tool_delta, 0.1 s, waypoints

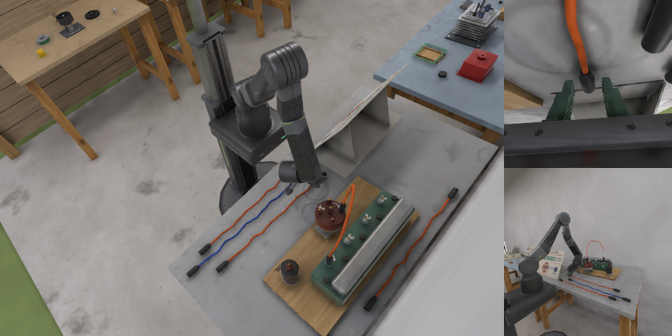R 119 1091 733, 49 77 41, -64 0 77, 35. Base. Camera 1976, -11 80 59, 99 14 0

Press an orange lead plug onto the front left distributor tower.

R500499505500500500500 B501501500
